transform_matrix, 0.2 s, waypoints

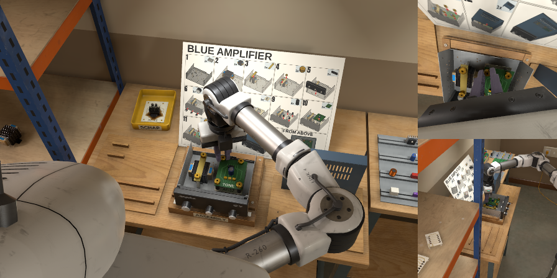R 718 -46 90, 1 1 -100, 40 -92 0, 13. Base. Camera 75 -190 961, 61 17 -77, 21 -98 -4
matrix: 0.917 0.400 0.010 0.718 0.400 -0.917 0.006 -0.046 0.011 -0.002 -1.000 0.090; gripper: 0.013
base: 0.000 0.000 0.000

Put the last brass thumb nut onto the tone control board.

matrix: 0.955 0.298 0.006 0.718 0.298 -0.955 0.004 -0.047 0.006 -0.002 -1.000 0.090; gripper: 0.007
